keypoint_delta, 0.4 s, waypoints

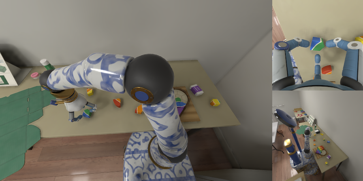R -271 501 223, 0 100 0, 41 0 91, 48, tips 0 -32 133, 28 16 132, -28 16 133. Base. Camera 535, 0 81 59, 100 0 0

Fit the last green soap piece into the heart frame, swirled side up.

R500512500504500510495500491t500504500i495497500m505496500 B500500500
